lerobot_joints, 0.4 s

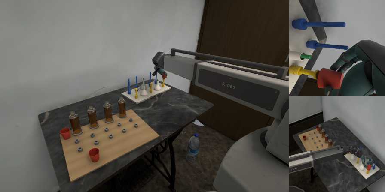R joints -1 86 206 -46 -49 1, 853 -113 125, 4 -71 -70, 100 6 0, 29, tips 15 23 122, 24 67 123, 6 67 122, -8 30 71, -17 31 64. Torso joints 561. Base. Camera -5 488 499, 78 -40 -48, -45 -89 1
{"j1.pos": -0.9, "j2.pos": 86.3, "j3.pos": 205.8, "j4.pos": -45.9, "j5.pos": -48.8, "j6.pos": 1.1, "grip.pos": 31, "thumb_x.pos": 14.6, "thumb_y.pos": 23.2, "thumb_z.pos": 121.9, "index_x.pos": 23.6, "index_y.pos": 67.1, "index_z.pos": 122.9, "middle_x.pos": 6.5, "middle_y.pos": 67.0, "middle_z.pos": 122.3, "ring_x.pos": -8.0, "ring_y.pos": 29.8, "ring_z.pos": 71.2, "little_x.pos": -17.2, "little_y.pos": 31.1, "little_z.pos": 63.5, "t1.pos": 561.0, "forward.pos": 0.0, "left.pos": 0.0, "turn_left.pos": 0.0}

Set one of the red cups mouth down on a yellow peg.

{"j1.pos": -1.0, "j2.pos": 85.5, "j3.pos": 200.5, "j4.pos": -47.2, "j5.pos": -46.6, "j6.pos": 3.2, "grip.pos": 15, "thumb_x.pos": 15.2, "thumb_y.pos": 28.8, "thumb_z.pos": 120.6, "index_x.pos": 23.1, "index_y.pos": 63.2, "index_z.pos": 122.3, "middle_x.pos": 6.4, "middle_y.pos": 66.4, "middle_z.pos": 122.7, "ring_x.pos": -8.1, "ring_y.pos": 29.7, "ring_z.pos": 69.7, "little_x.pos": -16.8, "little_y.pos": 31.2, "little_z.pos": 64.5, "t1.pos": 561.0, "forward.pos": -0.1, "left.pos": 0.0, "turn_left.pos": 0.0}
